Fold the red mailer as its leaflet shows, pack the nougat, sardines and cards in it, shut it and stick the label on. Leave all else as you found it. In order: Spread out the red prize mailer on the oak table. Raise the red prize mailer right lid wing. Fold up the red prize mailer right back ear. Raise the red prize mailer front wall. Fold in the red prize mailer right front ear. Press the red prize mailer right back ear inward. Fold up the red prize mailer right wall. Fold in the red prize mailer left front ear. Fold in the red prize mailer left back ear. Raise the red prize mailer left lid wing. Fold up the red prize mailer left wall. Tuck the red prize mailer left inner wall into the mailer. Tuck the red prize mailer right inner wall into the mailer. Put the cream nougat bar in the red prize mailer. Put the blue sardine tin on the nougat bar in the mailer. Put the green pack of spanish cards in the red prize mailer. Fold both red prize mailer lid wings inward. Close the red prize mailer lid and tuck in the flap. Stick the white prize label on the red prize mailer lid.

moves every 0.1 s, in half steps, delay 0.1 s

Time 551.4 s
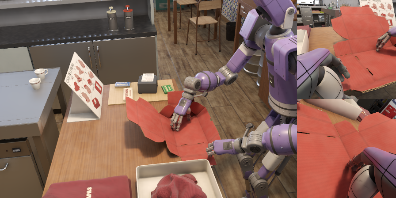C531 R533732568498600499436497423096t515488623i522606624m504605625r488607621e605696634 L566726507490581557599511501038t515480624i521427625m504426625r488424622e654656450

Rt500501500
Rt500502500 L498502500
hold
Rt500502500m499505500
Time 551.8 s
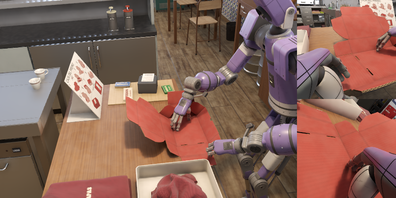C531 R533732568498600499436498423096t515490623i522606624m504606625r488607621e605696634 L567726507490581557599511501042t515482624i521425625m504425625r488424622e654656450

Rt501503501
Rt501504501m500506500
hold
hold
hold
hold
Rm499506501
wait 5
Rm499507500
hold
hold
Rm499507499
hold
hold
hold
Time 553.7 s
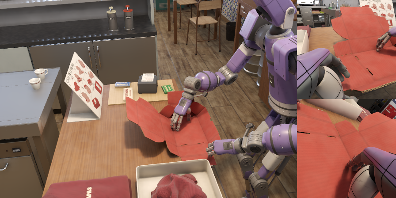C531 R534732568498600499436498423096t516491623i522606624m504606625r488607621e605696634 L567726507490581557599511501042t515482624i521425625m504425625r488424622e654656450

L489508543500502500500
Rm499507500 L480510578
L461490564
L444466532
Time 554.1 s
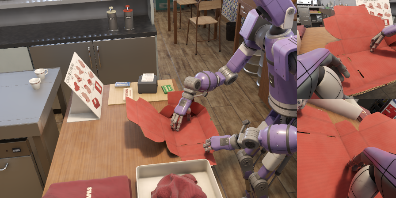C531 R534732568498600499436498423096t516492623i522606624m504606625r488607621e604696634 L563726518490581558599511500042t515482624i521425625m504425625r488424622e655670458

L442460532
L453470547t500499500
L470484557
L488496557t503497500
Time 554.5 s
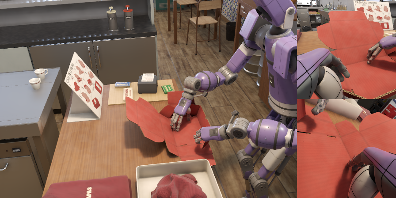C531 R533732568498600499436498423096t515492623i522606624m504607625r488607621e604696634 L553720527490581557599512500044t511484624i521425625m504425625r488424622e648679464

L501506548t506497500
L505512529t509496501
Rm501501501 L496514477500500496500t511495501
Rt504502501m502499501 L486510426501504492500t510496501
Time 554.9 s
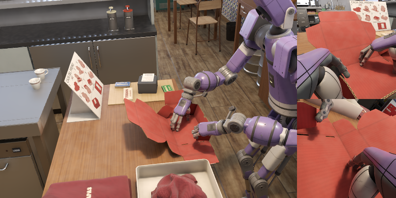C531 R533732568499600500436499423096t513491623i522606624m502612624r488607621e604696634 L554720530492582557599510499043t512483624i521425625m504424625r488424622e647681466

Rm502498502 L474506401495504491500t504493500i500503500m500502500
Rt505501501m502496502 L468502404487504491500t499500500i500499500m500501500
Rm502496502 L459502427477504492500i500499500
Rt505501500m502495502 L451502447469504493500t499503500m500499500
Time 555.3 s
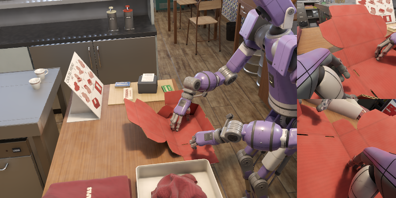C531 R533732568498600500436499423096t514491623i522606624m503612625r488607621e604696634 L548721512499587550600504495040t516480625i521425625m504426625r488424622e641671458

Rm502494502 L446504458463504492500
Rm502493502 L441506464463504492500
Rt503502501m502492502 L431514471468504495500
Rm502491502 L416524477474502495500
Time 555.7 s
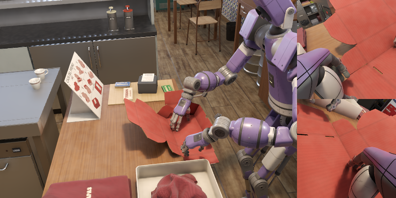C531 R533732568498600499436498423096t516490623i522606624m503611624r488607621e604696634 L535723503505596527600497492042t516482625i521425625m504425625r488424622e627673462

Rm502490502 L413532489485502494500
Rm502489502 L416534499494502495500
Rt503502500m502489502 L444524514512500497500
Rm502488503 L477510528528498497500
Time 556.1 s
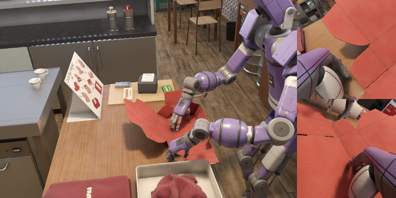C531 R533732568498600499436498423096t516489623i522606624m504610624r488607621e604696634 L520729503509597524599493491042t516482625i521425625m504425625r488424622e612675472

Rm502487503 L503494532538498498500
Rt502502500m502486503 L515484534540500498500
Rm502485503 L527472533538500498500
Rt501502500m502484503 L535460534532500499500
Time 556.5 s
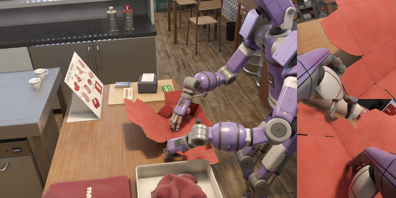C531 R533732568498600499436498424096t517490622i522606624m504610624r488607621e604696634 L522725511511587549599494489042t516482625i521425625m504425625r488424622e614678473

Rm502484503 L533462548520500498500
Rm502484503r500501501 L520472562
Rm502485503 L506488561
Rt500501501r499504500 L494498556i501502500
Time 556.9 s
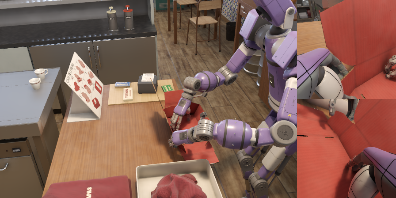C531 R533732568498600499435498424096t517491622i522606624m503602625r489603623e604696634 L527719521511582556599494490043t516482625i520424625m504425625r488424622e618679472

Rt499498501m504491502 L489506545i502502500
Rt498497500m504495502r498507498 L488510535
Rt498497500m504499502r498507498 L492508523
Rm503502502r498507497 Li502502500
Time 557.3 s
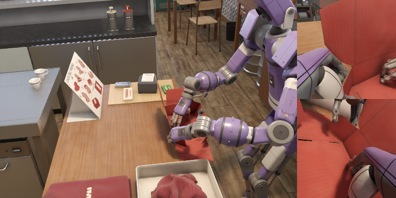C531 R533732568497600499435497424096t515489623i522606624m505596625r488604623e605696634 L525720526510581558599494490042t516482625i520425625m504425625r488424622e616681475

Rm503505502r498507497
Rm503507502r497508497
Rm502509502 L501502506498502502500i502501500
Rm502511502r497508498 L519500474493496511500
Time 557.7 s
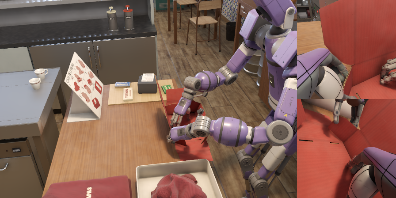C531 R533731568497600499435498424096t515488623i522606624m505597626r488605622e605696634 L525720526510581558599494491042t516482625i521425625m504425625r488424622e616681475

Rm502512501 L541498434488490523500
Rm502514500 L559498414485486531500
Rm502515500r497506498 L566498422487486533500
Rm502514499 L572502445487488533500
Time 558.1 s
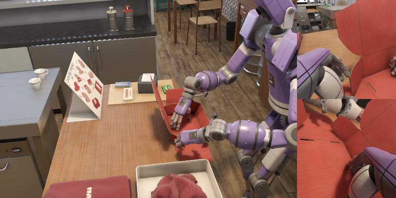C531 R533732568497600499435497424096t515488623i522606624m505603626r486612620e605696634 L536719512488586550599514500042t516482625i523425625m504425625r488424622e636678464

Rm501513499r500499500 L581506460486490535500i499500500
Rr502495501 L585508473488492537500
Rt501500500r502495502 L585508477488492537500i499499500
Rm500506500r501496501 L585512477486490537500
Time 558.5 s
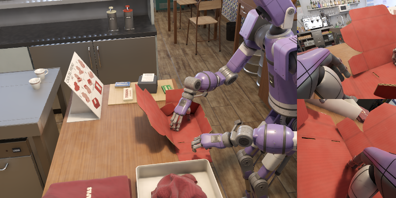C531 R533732568498600499436498424096t514488623i522606624m506612625r487609621e605696634 L552720505463583541592539504042t516482625i522425625m504425625r488424622e662676463

Rm499503500 L581518478486488537500
Rm499499500 L570526483486488535500
Rm499497501 L566534489486488535500
Rm499494501 L557542494486488535500
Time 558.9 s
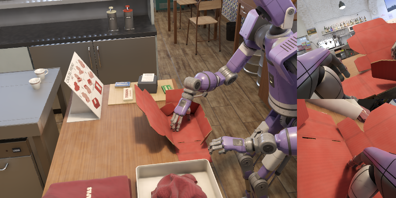C531 R533732568499600499436499423096t514487623i521606624m505615624r487607621e604696634 L567723501439574529578562506042t516482625i521425625m504425625r488424622e683679476

Rm498493502 L552550499486486535500
Ri499500500m498491502 L542554502486486535500
Rt502502501m498490503 L534560504486484533500
Rm498488503 L520568504488480533500
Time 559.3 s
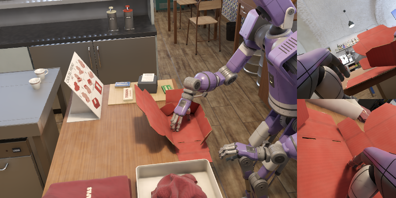C531 R533732567499600499436499423096t514486622i521605624m504614623r487607621e604696634 L576734501420558514559581505042t516482625i521425625m504425625r488424622e689685491

Rm499487503 L503574506491478529500
Rm499486503 L483568506493480525500
Rt503503501i501501500m499484504 L465556504496482520500
Rm499483504 L446530498
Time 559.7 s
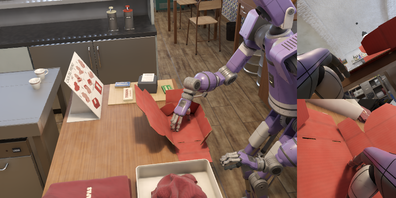C531 R533732567499600499436499423096t515486622i521605624m504614624r487607621e604696634 L573746501409541499541591508042t516482625i521425625m504425625r488424622e677697505

Rt503504501m499482504 L434504493500496500500
Rm499481503 L451468491501498492500
Rt502505501m499480503 L477438492501500486500
Rt501505502m499479503 L497422490502508480500
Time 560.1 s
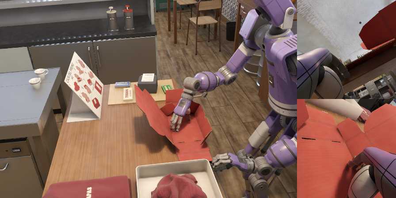C531 R533732567498600499436498423096t516487622i521605624m504611624r487607621e604696634 L564742500411545498544589510042t516482625i521425625m504425625r488424622e675698505

Rt501506502m499480503 L499414488505516474500
Rt501506502i500501500m500481503 L496420498507518471500
Rm500482503 L493426511510516467500
L490432521512514465500
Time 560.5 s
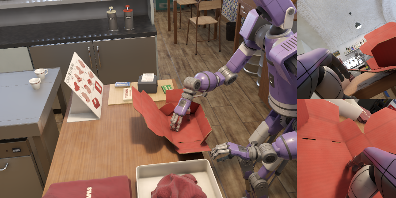C531 R533732567498600499436498423096t516490624i521606624m503604625r487607621e604696634 L564726500422562510563577507040t516482625i521428625m504425625r488424622e685689494

Rt500504501 L487434527514514465500i499496501
Rm501488502 L483446532514514465500i500495501
L478456538516512465500i500494501
Rt499501500m502492502 L473462543516510465500i500493501
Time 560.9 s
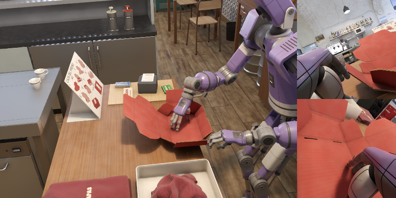C531 R533732567498600499436498423095t517492624i521606624m502600626r487607621e604696634 L562714507442578524581558507040t516482625i520428625m504425625r488424622e683686487

Rt498500499m503494502 L469466545516508463500
Rt498499499m503496502 L467468547516508463500i501493500
Rt497498499m503497502 L467472549516510463500i501495500
Rm503498502 L464482553514510463500
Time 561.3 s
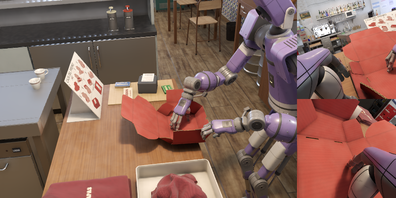C531 R533732567498600499435498424095t516492624i521606624m503600626r487607621e604696634 L557708517465587536593535507043t516482625i520422626m504425625r488424622e667691483

Rm503500502 L462490556512510463500i501498500
Rt499500499m503501502 L462496554510512465500i502500500
Rm502502502 L466502553507516469500i502501500
Rm502503502 L473508547507516475500i501501500
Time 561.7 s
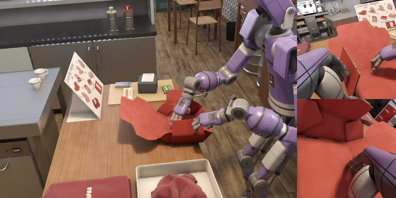C531 R533732568497600499435497424096t514492623i521606624m504601626r487607621e605696634 L551706529491589544599510501043t516482625i522422625m504425625r488424622e645694482

Rt501498501m502504501 L475512544506516479500i500501500
Rt501497501m502505501 L483510528503512486500
Rm502505501
Rt500497499m502506501 Li500499500
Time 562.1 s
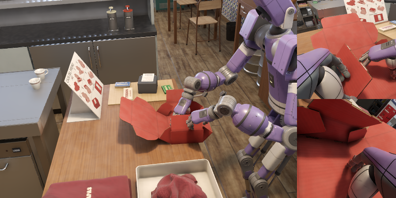C531 R533732568497600499435497424096t515490624i521606624m504601626r487607621e605696634 L548708535504588547600500493042t516482625i522425625m504425625r488424622e635694484

Rm502507500
Rt500497499m502508500 L496502496t499502500i500497500m500498500r500498500
Rm502509500 L493500471506498499500t499504500i500494500m500496500r500496500
Rm502509500 L486496438512496499500t500501500i500496501m500499500r500498500
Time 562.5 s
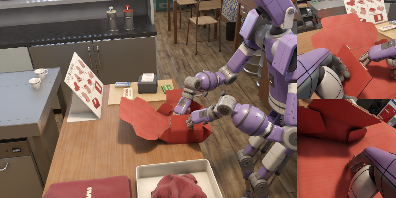C531 R533732568497600499435497424096t515487623i521606624m504603626r487607621e605696634 L548707533503588548600500493045t515483625i521423625m504423625r488423622e636693482

Rt501499500m501510500 L482500422516494500500t500506500i499491500m500494500r500494500
L480506421516494500500t500501500i499495500m500499500r500499500
Rt501500500m501511500 L479518429514496499500t500507500i500491500m500494500r500494500
Rm501508499 L477526435512496499500t500502500i500496500m500499500r500499500
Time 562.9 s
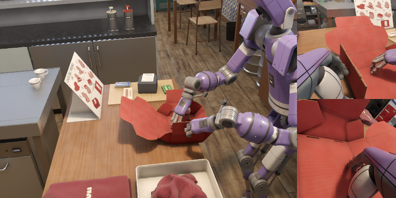C531 R533732568498600499435497424096t515486622i521606624m505609625r487607621e605696634 L545708518502582558600500497055t515487625i520416625m504419625r488419622e639690477

Rm501505500 L472532443510496499500t500507500i500491500m500493500r500493500
R502516500t501501500m501502500 L469530450510496499500t500502500i500501500m500497500r500498500
R504488500m500498501 L464528464508496497500t500507500i500497500m500493500r500493500
R504452500t501502501m500496502 L458526477509498495500t500503500i500501500m500497500r500497500
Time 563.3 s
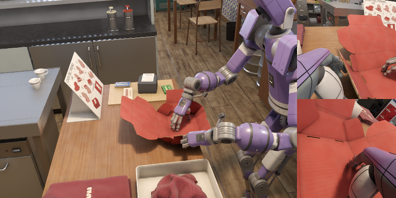C531 R534732568500600500436500423096t515487622i521606624m505615624r487607621e604696634 L538714507501577564600499500065t515493625i521411626m504413625r488413622e635689477

R510426497505506494500m499494501 L451522491509498495500t500508500i500494500m500492500r500492500
R524430497505516494500t499501500m499495500 L446520500509498495500t500503500i500499500m500497500r500497500
R543454492505526492500m499496500 L443520508507498493500t500507500i500494500m500493500r500493500
R556478488505532490500e527518471 L445520508507498493500t500504500i500497500m500497500r500497500
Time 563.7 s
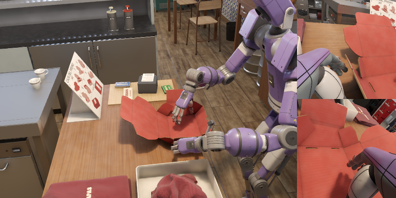C531 R539718567503600503428504430096t515488623i521606624m504607625r487607621e603695632 L527718507504572569600495500077t515499625i521407626m504407625r488406622e623688480

R564490485507536489500m500499500e532518467 L443520510507498493500t500508500i500492500m500492500r500492500
R564492485507538489500e516510482 L445518510507498495500t500511498i500490499m500489500r500492500
R560494486507538489500e499500494 L461512508504498496500r500492500
R554498486507536489500e495498489 Li500496499r500494500
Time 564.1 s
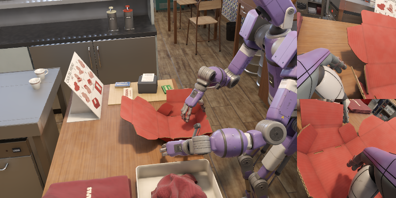C531 R552716564512599505413513453096t515488623i521606624m504606625r487607621e607698628 L517721509506568573600490500096t515511623i521396625m504395626r488396622e611685485

R540516486510532483500e490496481
R524542486511524475500e482494480
R505552490509514475500e477490490
R496548496506508481500e474488499
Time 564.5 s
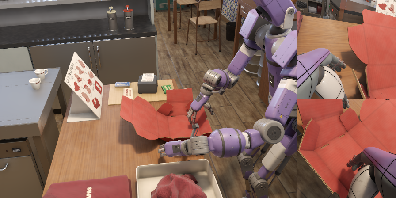C531 R558723562528596509409529471096t515488623i521606624m504606625r487607621e603697625 L516721509506568573600490501096t515513623i521394624m504394625r487393622e611685485

R496540498503504488500e479490506
R498534500503502490500e485492506
R500524500e493496505
hold
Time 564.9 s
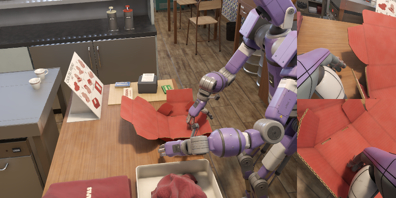C531 R557727561532594509410533473096t515488623i521606624m504602624r487607621e599694626 L517721509506569573600491501096t515513623i521394624m504394625r487393622e611685485

Rm500505501
Rm500507501
Rm500508501
Rm500509501
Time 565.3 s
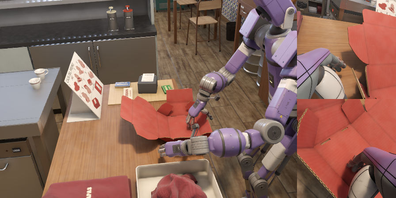C531 R557727561531595509409532473096t515488623i521606624m504602624r487607621e600695626 L517721509506569573600490501096t515513623i521394624m504394625r487393622e611685485

Rm500510501 L496500500
Rm501511501 L494500497
Rm501512501
Rm501513501
Rm501514500
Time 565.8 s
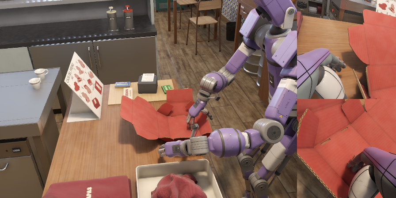C531 R557727561531595509409532473096t515488623i521606624m504602625r487607621e600695626 L516721509506569573600490501096t515513623i521394624m504394625r487393622e610685485

hold
Rm501515499
Rm501516498
Rm501517498
Rm501518498
Rm501518497
Rm501519497
Rm501520496
hold
Rm501521496
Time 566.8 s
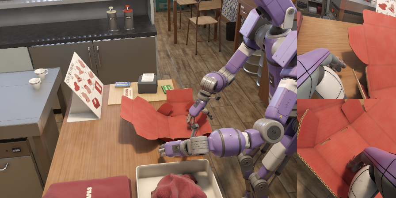C531 R557727561530595509409532473096t515488623i521606624m504604626r487607621e600695627 L516721509506569573600491501096t515513623i521394624m504394625r487393622e610685485

R504522502
Rm501522495
hold
Rm501523495
hold
Rm501523494
hold
Rm501524494
hold
Rm501524494
hold
hold
hold
Rm501525493
hold
hold
hold
hold
hold
hold
hold
hold
hold
hold
hold
hold
hold
hold
Rm502525493
hold
hold
hold
hold
hold
hold
Rm501524494
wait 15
Rm500524494
hold
hold
hold
Rm501524494
hold
hold
hold
hold
hold
hold
hold
hold
hold
Rm501523494
hold
hold
hold
hold
Rm501523495
hold
hold
hold
hold
hold
hold
hold
hold
R499520508503484490500 L466510535508506497500
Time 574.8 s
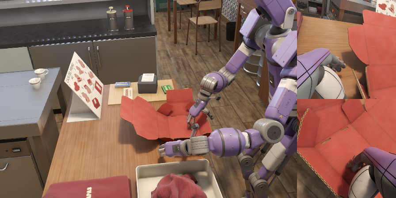C531 R558727561531595509409532474096t515488623i521606624m504605625r487607621e600695627 L516721509506569573600491501096t515513623i521394624m504394625r487393622e610685485

R499520512503470488500 L441516568515514495500
R496520516503464486500m502522495 L452510577520520500500
R496520516505464486500 L481502562523522506500t501499500
R499520514505462488500 L507494547523522506500
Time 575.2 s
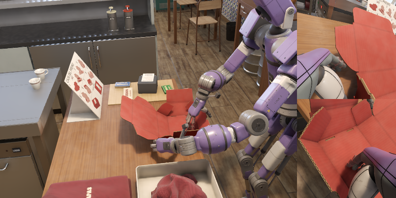C531 R556726564529594518417534455096t515488623i521606624m504611624r487607621e597693630 L509723523515558580599492487096t514512623i520394624m504394625r487393622e595679495

R501522514505462486500m502515497 L518484538520522500500
R501522514505464486500m503510498 L529476527514518485500t502501500i503500500
R498522516508464485500m504504500 L537468516507514475500t503501500
R498522516510462485500m505499502 L544472507503504470500
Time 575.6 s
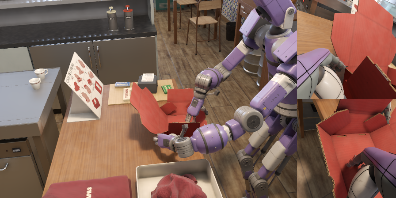C531 R554726566524594525431535437096t516487622i521606624m502622620r487607621e594690633 L515718528529548583596486474096t514512623i518394624m504394625r487393622e594678496

R498522516510462485500m505495504 L549476511505494468500i504500500
R500522516510464485500t498502501m505492505 L551486515503486472500t503500500i505502501
R503522514510468485500m505489505 L548490521500482478500i505505502
R505524513509480487500t497503501m505486506 L536494524496476485500i504507503
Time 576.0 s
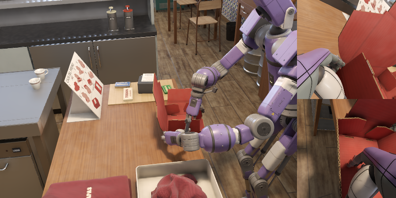C531 R553726568519593532448537423096t517484622i521606624m504618623r487607621e591687635 L524714529529541586594469483096t515512623i521389622m504390625r487393622e607686492

Rm504487505 L524498525488470495500i503508503
R507524509509496489500t498508502m502489504 L516500524486468503500t502500500i502508503m499507501
Rt498509503m500491503 L514502522485468508500t502499500i501507502m499507501
Rt499509502 L510506517488470519500t501498500i500506502
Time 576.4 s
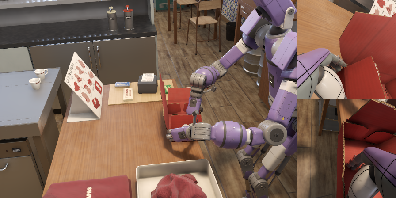C531 R553726569519593533451538421096t515487623i521606624m507605626r487607621e591687635 L527714533509549587595469508096t517513622i524394624m504395625r487393622e620693491

Rt499508502 L508512515489474525500t499497500m500499500
R505522509m499498501 L501514508490474521500t498495501i499504501
L490514501491470513500t496493502
Rm499499501 L481512494494466503500t495493502i498503500
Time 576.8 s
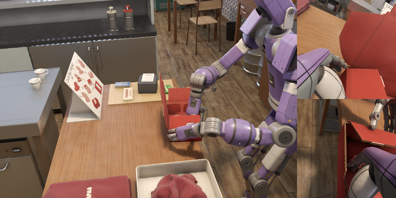C531 R553726568519593533451538421096t515491624i521606624m506604625r487607621e590687635 L526715534485555582595483528096t520515622i523399625m504394625r487393622e630698496

L479512490497462494500t494492502i499497499
Rm498499502 L483512490497460490500t493491502i499495499
Rm498500502 L489512491497458490500t492491501e513516548
L495514491497458490500t491492501e513510532
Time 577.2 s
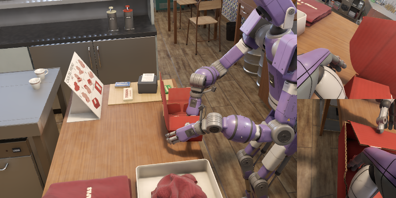C531 R553726568519593533451538421096t515492624i521606624m505605625r487607621e590687635 L523716531469557576583477551096t519515622i521394624m504394625r487393622e631701504

Rt499503500 L499514492495458487500t491492501e512506517
Rt499502500m498500502 L517516496495464485500t491491502e517506512
Rt499500499 L534516500497472486500t492490502e529508515
Rm498501502 L550516507501494492500t491491502
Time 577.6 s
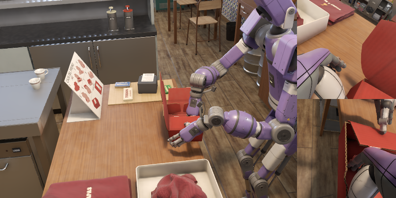C531 R553726568519593532452537421096t515493624i521606624m505605625r487607621e591687635 L525717529459561568566468569096t520511623i521394624m504394625r487393622e634702505

L553516514504516500500t488495500
Rm497502501 L541516514503532506500t485499499
L525514513503536510500t482500498
R503520508i499500500m497503501 L513514511497536512500
